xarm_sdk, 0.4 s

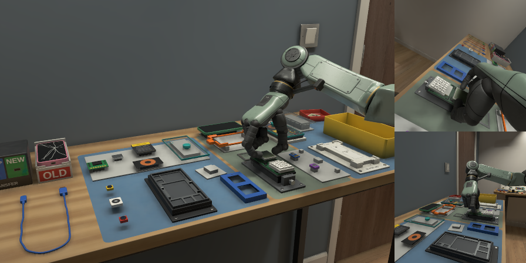R 142 431 40, -12 -14 -98, -76 65 0, 17, tips 22 31 129, 24 80 131, 8 54 76, -13 52 68. Base. Camera -693 214 408, 85 42 -33, 44 -90 -1
arm.set_servo_cartesian([141.5, 431.3, 40.0, -180.0, -10.9, -130.5])
arm.set_gripper_position(124)
arm.move_thumb(22.4, 31.0, 129.1)
arm.move_index(23.8, 80.0, 131.2)
arm.move_middle(8.0, 53.8, 75.9)
arm.move_ring(-13.4, 52.0, 67.6)
base.move(0.0, 0.0, 0.0)

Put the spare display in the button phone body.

arm.set_servo_cartesian([140.8, 432.2, 35.0, -180.0, -10.9, -131.0])
arm.set_gripper_position(10)
arm.move_thumb(22.6, 38.6, 125.9)
arm.move_index(25.0, 71.1, 127.7)
arm.move_middle(8.1, 53.0, 76.4)
arm.move_ring(-13.3, 52.1, 67.6)
base.move(-0.1, 0.0, 0.0)
